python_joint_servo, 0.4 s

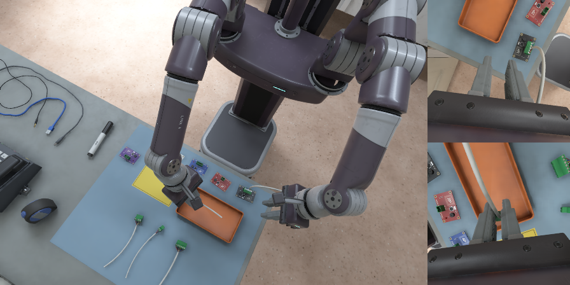R joints -12 47 30 52 -149 -46 -87, 578 2 56, 7 39 -92, 98 -22 -2, 14. L joints 13 4 81 40 31 53 73, 507 197 107, 19 -38 -90, -96 -26 -9, 24. Torso joints 675. Camera 675 59 768, -38 -12 -92, -47 88 8
right.servo_j([-0.202, 0.822, 0.521, 0.913, -2.596, -0.799, -1.514])
right.gripper.move(0.014)
left.servo_j([0.226, 0.062, 1.415, 0.696, 0.542, 0.934, 1.268])
left.gripper.move(0.024)
torso.move(0.675)

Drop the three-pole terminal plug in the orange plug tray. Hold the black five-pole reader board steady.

right.servo_j([-0.216, 0.858, 0.538, 0.886, -2.579, -0.768, -1.523])
right.gripper.move(0.007)
left.servo_j([0.244, 0.340, 1.051, 0.913, 0.536, 0.968, 1.092])
torso.move(0.678)
